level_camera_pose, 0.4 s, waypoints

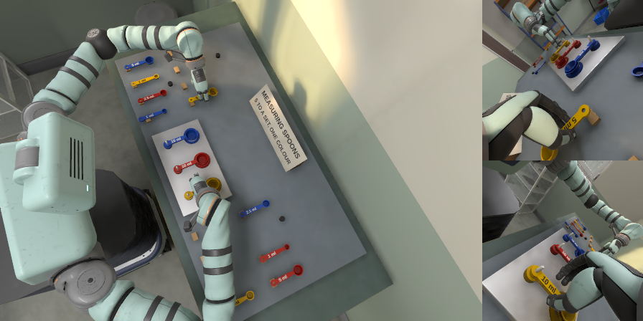R -66 832 157, 2 100 3, -44 -2 90, 26, tips 12 20 105, 18 58 105, 3 58 105. L -79 852 500, 0 100 -1, -42 1 91, 9, tips 13 -27 104, 17 -49 105, 3 -50 105. Base. Camera 898, 7 95 29, 100 -8 0
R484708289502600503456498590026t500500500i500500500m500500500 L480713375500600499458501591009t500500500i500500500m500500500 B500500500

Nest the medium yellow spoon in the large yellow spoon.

R497701276502600503456498590025 L480700362500600499458501591000t501488496i499508497m500505498
